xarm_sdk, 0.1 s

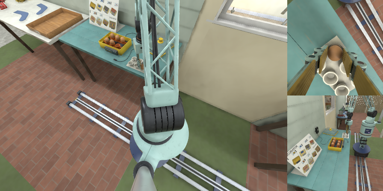R 361 -439 51, 0 0 -100, 69 72 0, 42. Base. Camera 13 153 736, 24 -43 -87, -87 -50 0
arm.set_servo_cartesian([361.3, -438.9, 51.3, -180.0, 0.0, 136.1])
arm.set_gripper_position(202)
base.move(0.0, 0.0, 0.0)

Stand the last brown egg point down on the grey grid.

arm.set_servo_cartesian([361.3, -438.8, 56.9, -180.0, 0.1, 136.1])
arm.set_gripper_position(186)
